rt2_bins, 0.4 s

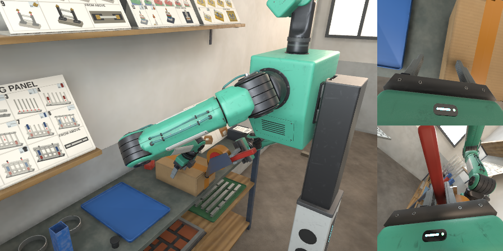R 238 37 1025, -4 100 -1, 58 3 81, 22. L 469 148 919, 44 2 -90, 5 -100 1, 79. Base. Camera -259 976 1619, 58 -72 -39, -78 -63 1

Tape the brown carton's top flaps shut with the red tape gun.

0 128 128 125 128 126 129 255 128 128 128 128 128 128 70 128 128 128
